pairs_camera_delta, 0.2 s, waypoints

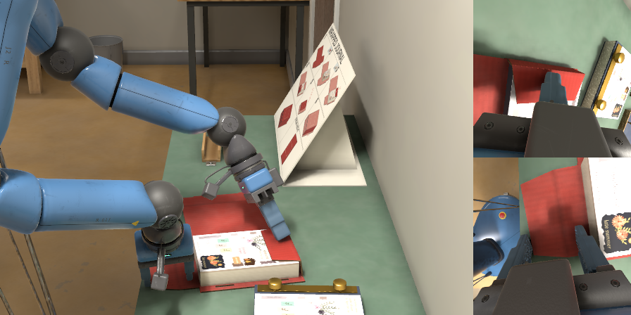R -124 210 1387, -1 61 79, 98 -13 12, 65. L 84 140 1451, 46 89 1, 14 -6 -99, 0. Base. Camera 792, -1 -91 -42

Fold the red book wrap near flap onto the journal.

R: position x=+6 y=-10 z=-2 rotation rx=+0.1 ry=+0.5 rz=-1.1 grip=-1 | L: position x=-3 y=+7 z=+3 rotation rx=-0.4 ry=-0.2 rz=+0.6 | base forward=+0 left=+0 turn_left=+0.0
